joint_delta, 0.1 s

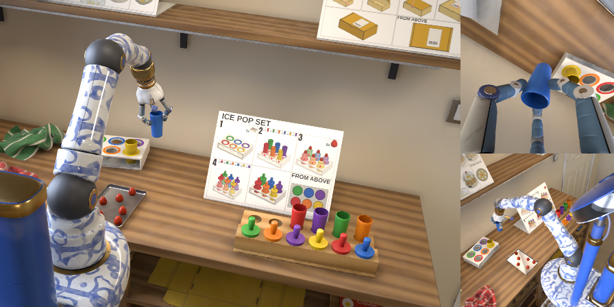R joints -2 34 5 79 -13 47 -78, 677 29 220, 35 -8 -93, 0 100 -9, 40, tips 0 -27 146, 24 14 146, -24 14 146. Torso joints 582. Base. Camera -799 -525 957, 86 17 -48, 23 -97 8

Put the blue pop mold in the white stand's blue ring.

R458539504428497530508486t500511496i486490494m512492496 B500500500
